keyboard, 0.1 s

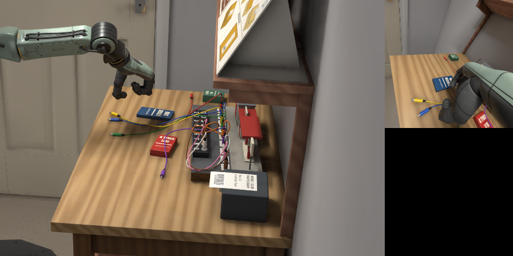R -143 778 1799, -10 98 15, 83 0 55, 21, tips 23 28 129, 22 84 130, 8 52 89, -13 48 80. Camera 866, 2 44 90, 100 -5 0

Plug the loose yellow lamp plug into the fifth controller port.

> a10 f12 w5 i2 q1 j2
